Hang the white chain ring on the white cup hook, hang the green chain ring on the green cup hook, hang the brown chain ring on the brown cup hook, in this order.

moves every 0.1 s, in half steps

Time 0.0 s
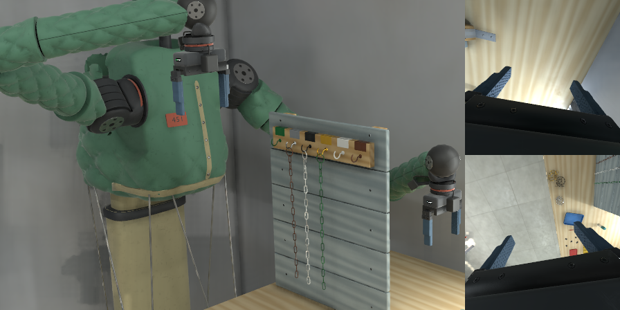C513 R476571668500600500577500563110e351536679 L628682747500600500577500563110e592674859

R499498504 L500498503
R503500510503502500500
R509504517510508497494
R519512528516514495500
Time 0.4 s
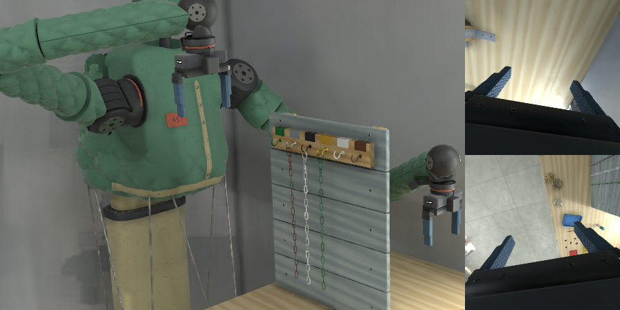C513 R477572670501600505580496560110e351536678 L628682748500600500577500563110e592674859

R525520537523520493489
R530524543528524494500
R528524545529524492496e520514488
R530524546529524492500e514516488
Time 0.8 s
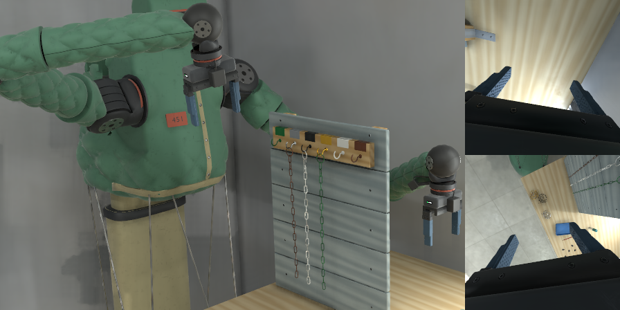C513 R483578679509597524588481543095e353539676 L628682747500600500577500563110e592674859

R528524545529524492495e513522487 L498496503
R528524545529524492500e513524487
R530524543529524492496e510524487
R530524543530524491500
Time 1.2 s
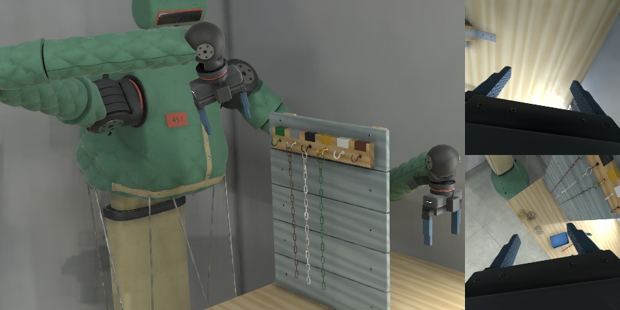C513 R490584688520589541593469521086e353543675 L628682747500600500577500563110e592674859

R530522543530524491496
R528522542527524491500
R528524545527524491495
R530524546529524492500e506528489
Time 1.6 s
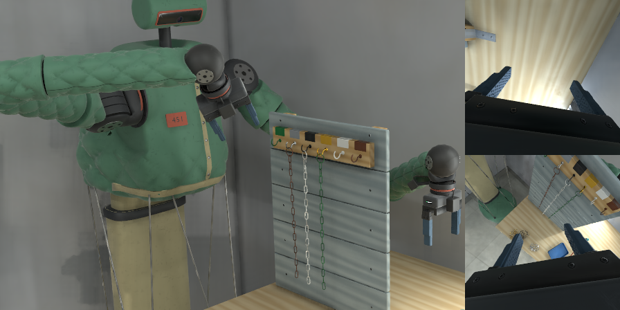C513 R496589696533577554592462498077e351550673 L628682747500600500577500563110e592674859

R530524543529524492496e505524491
R530522543529524492500
R530524543530524491495
R530522543530524491500
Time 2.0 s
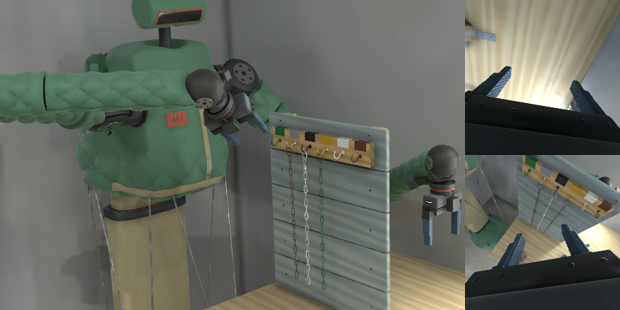C513 R503595705548562562587460472068e350556672 L628682748500600500577500563110e592674859

R529524541529524492496
R528524542527524491500
R530524543527524491496e507530491
R530522543529524492500
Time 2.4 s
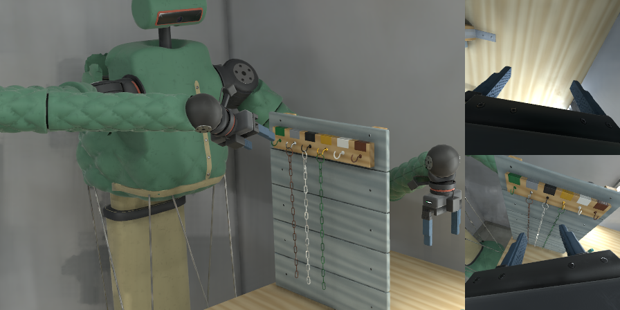C513 R509601714562545564578464449060e349563671 L628682747500600500577500563110e592674859

R530522543529526492495
R529522541527526491500
R529524541527524491496
R528524542529524492500
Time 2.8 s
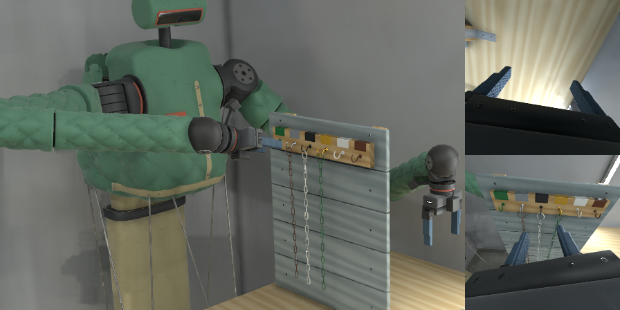C513 R515605721574530560567471431051e350571669 L628682748500600500577500563110e592674859

R528522542529524492496
R529522541527524491500
R528522539526522492500e530582488
R525520537526520492495e527590491
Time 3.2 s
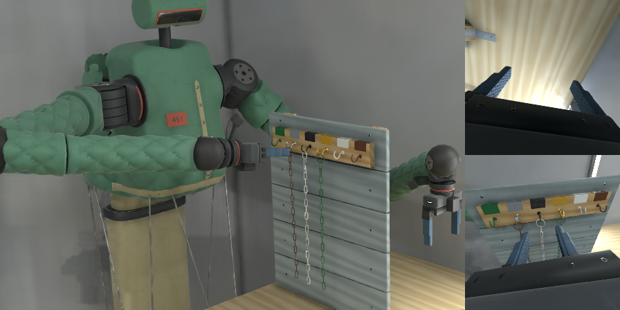C513 R522611730586513549551486415042e354585667 L628682747500600500577500563110e592674859

R523516533522518494500
R519516530519518495500
R518514526518516494500
R513512523515514494500
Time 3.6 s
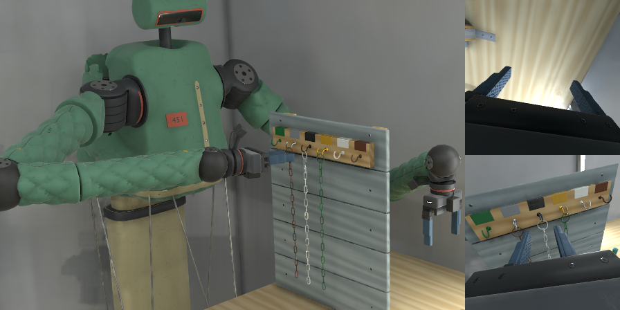C513 R526615736592503539539497408042e358606667 L628682748500600500577500563110e592674859

R509506517511510496500
R504502511507506498497
R501500506503502500497
R499498502500500500497
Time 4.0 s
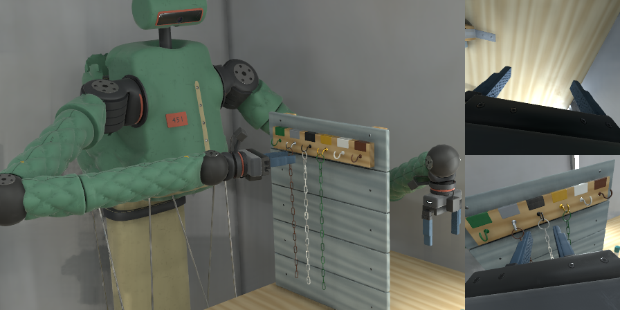C513 R527616737593501536536500407039e360615669 L628682748500600500577500563110e592674859

R499496502
hold
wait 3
R498496506
hold
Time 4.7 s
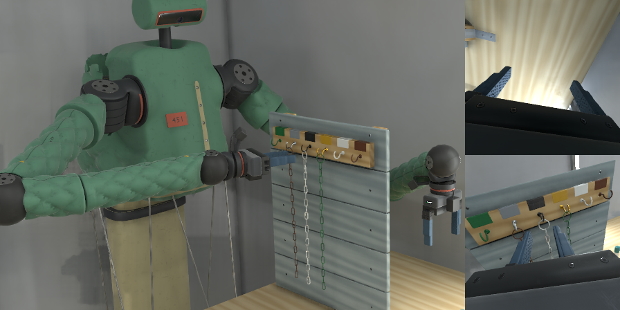C513 R527616737593500536536500407039e360615669 L628682748500600500577500563110e592674859

R499496504
hold
hold
R509498505
R519498508498500499496
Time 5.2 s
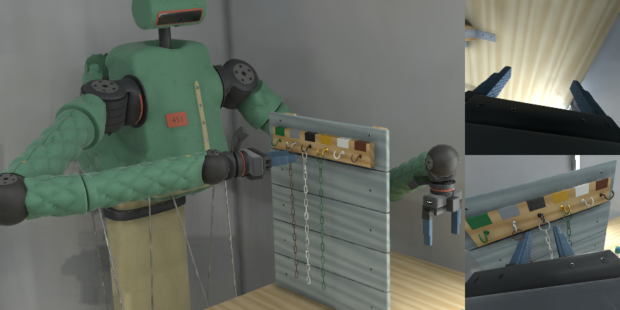C513 R529616738593500536536500407039e361615668 L628682748500600500577500563110e592674859

R533498510
R540498511500502500495
R537498511
R526496512
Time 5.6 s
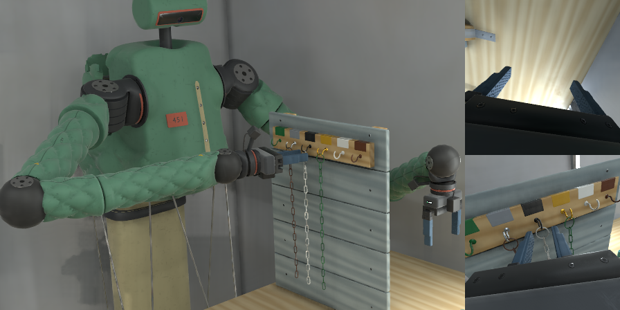C513 R537616740594500535535500406034e370616666 L628682747500600500577500563110e592674859

R515496509
R506498505
R500498503
hold
R499496502500500500485
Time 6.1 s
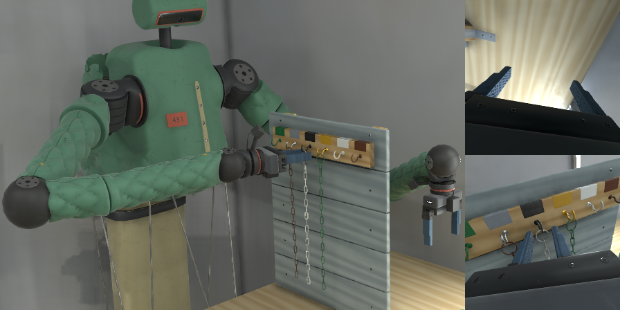C513 R538616740594500535535500406034e374616666 L628682748500600500577500563110e592674859

hold
R499498502
hold
hold
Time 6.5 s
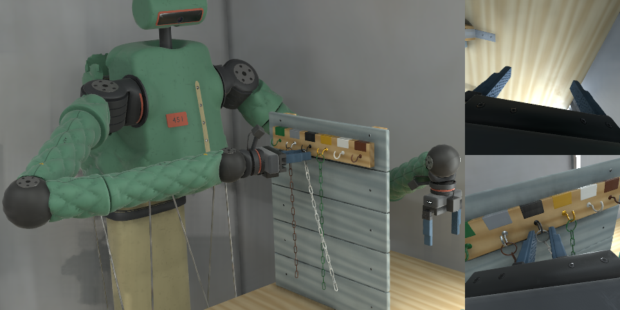C513 R538616740594500535535500406024e374616666 L628682748500600500577500563110e592674859

hold
hold
hold
hold
